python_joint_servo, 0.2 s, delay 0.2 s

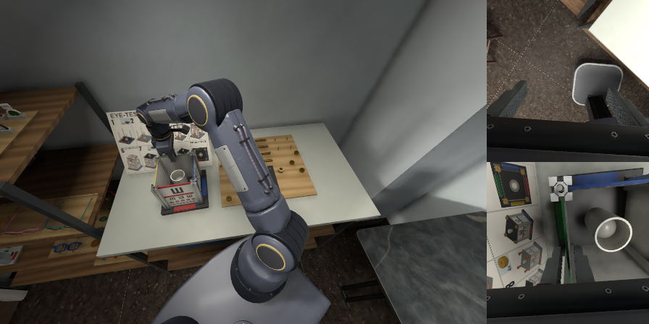R joints -13 49 -9 71 -15 64 135, 582 -160 1015, 0 0 -100, -85 52 0, 16. L joints 5 9 -1 90 -20 79 -2, 423 331 1174, 0 0 -100, 0 -100 0, 110. Torso joints 596. Base. Head -42 52. Camera 29 -50 1602, 45 -41 -79, -67 -74 0
right.servo_j([-0.219, 0.848, -0.152, 1.237, -0.263, 1.116, 2.358])
right.gripper.move(0.016)
left.servo_j([0.079, 0.165, -0.022, 1.576, -0.351, 1.377, -0.036])
left.gripper.move(0.110)
torso.move(0.596)
base.move(0.000, 0.000, 0.000)
head.move(-0.737, 0.907)

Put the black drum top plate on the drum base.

right.servo_j([-0.225, 0.836, -0.152, 1.234, -0.261, 1.132, 2.357])
right.gripper.move(0.026)
left.servo_j([0.079, 0.164, -0.022, 1.577, -0.351, 1.377, -0.036])
